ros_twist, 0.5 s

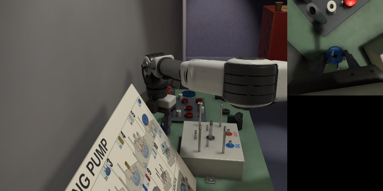R 771 -103 864, -1 0 -100, -93 37 1, 57. Base. Camera 645 715 1348, 19 -90 -40, -98 -18 -5

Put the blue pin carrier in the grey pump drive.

twist: {linear: {x: -0.033, y: 0.026, z: 0.124}, angular: {x: 0.00, y: 0.00, z: -0.21}}
gripper: {position: 0.047}
cmd_vel: {linear: {x: 0.000, y: 0.000}, angular: {z: 0.000}}
